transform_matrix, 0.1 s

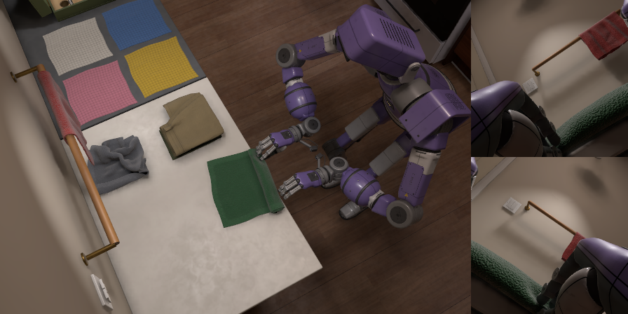R 520 -75 819, 85 4 -53, 53 0 85, 9, tips 16 29 126, 22 52 126, 3 55 127, -13 52 123. L 520 82 819, 85 -3 -53, -53 0 -85, 0, tips 15 -38 124, 21 -55 125, 4 -53 125, -13 -52 121. Base. Camera 960 571 2415, -20 -39 -90, -89 46 0
right matrix: -0.032 0.529 0.848 0.520 0.999 0.001 0.037 -0.075 0.018 0.848 -0.529 0.819; gripper: 0.009; thumb: 0.016 0.029 0.126; index: 0.022 0.052 0.126; middle: 0.003 0.055 0.127; ring: -0.013 0.052 0.123
left matrix: -0.029 -0.532 0.846 0.520 -0.999 0.001 -0.033 0.082 0.017 -0.846 -0.532 0.819; gripper: 0.000; thumb: 0.015 -0.038 0.124; index: 0.021 -0.055 0.125; middle: 0.004 -0.053 0.125; ring: -0.013 -0.052 0.121
base: 0.000 0.000 0.000

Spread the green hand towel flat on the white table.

right matrix: -0.033 0.531 0.847 0.521 0.999 0.001 0.038 -0.075 0.020 0.848 -0.530 0.820; gripper: 0.000; thumb: 0.015 0.034 0.125; index: 0.021 0.047 0.125; middle: 0.004 0.046 0.125; ring: -0.012 0.047 0.121
left matrix: -0.028 -0.532 0.846 0.520 -0.999 0.001 -0.033 0.082 0.016 -0.847 -0.532 0.821; thumb: 0.015 -0.042 0.124; index: 0.021 -0.051 0.125; middle: 0.004 -0.050 0.125; ring: -0.013 -0.051 0.121
